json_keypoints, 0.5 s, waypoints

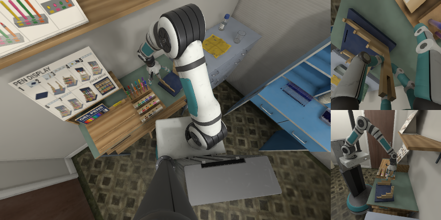R 574 176 989, 10 -26 -96, 91 41 -1, 11, tips 0 -19 146, 89 -29 145, 8 11 147, -4 6 140, -89 -29 145. Base. Camera -3 183 1705, 36 -4 -93, -11 -99 0
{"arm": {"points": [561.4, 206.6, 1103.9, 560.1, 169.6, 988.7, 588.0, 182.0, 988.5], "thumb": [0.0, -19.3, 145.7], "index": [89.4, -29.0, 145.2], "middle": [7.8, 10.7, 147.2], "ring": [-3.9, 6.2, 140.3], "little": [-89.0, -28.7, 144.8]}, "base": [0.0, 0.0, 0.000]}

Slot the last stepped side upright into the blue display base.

{"arm": {"points": [596.1, 163.1, 1107.6, 585.4, 155.3, 987.9, 603.4, 163.9, 987.4], "thumb": [1.0, -4.3, 137.7], "index": [89.3, -29.0, 145.3], "middle": [-2.2, -12.3, 130.2], "ring": [-2.9, 7.2, 140.3], "little": [-89.9, -28.6, 144.8]}, "base": [0.0, 0.1, 0.000]}
